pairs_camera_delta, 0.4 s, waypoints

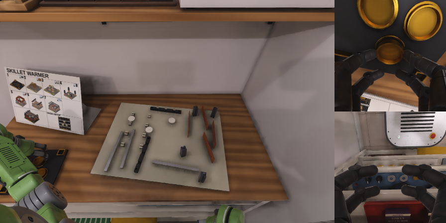R 190 495 661, 0 66 76, -100 0 0, 34, tips 19 -25 130, 18 25 131, -18 25 131, -18 -25 130. L -588 203 718, -5 51 86, -96 20 -17, 40, tips 18 27 147, 18 -29 147, -18 -18 145, -18 17 145. Base. Head 0 49. Camera 1591, 0 -66 -75

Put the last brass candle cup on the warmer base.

R: position x=+0 y=+0 z=+0 rotation rx=+0.0 ry=-0.1 rz=+0.1 thumb thumb_x=+0 thumb_y=+0 thumb_z=+0 index index_x=+0 index_y=+0 index_z=+0 middle middle_x=+0 middle_y=+0 middle_z=+0 ring ring_x=+0 ring_y=+0 ring_z=+0 | L: position x=+0 y=+1 z=+4 rotation rx=+1.5 ry=-0.5 rz=+0.4 grip=-15 thumb thumb_x=+0 thumb_y=-7 thumb_z=-2 index index_x=+0 index_y=+11 index_z=-3 middle middle_x=+0 middle_y=+0 middle_z=+0 ring ring_x=+0 ring_y=+0 ring_z=+0 | base forward=+0 left=+0 turn_left=+0.0 | head pan=-0.1 tilt=+0.0
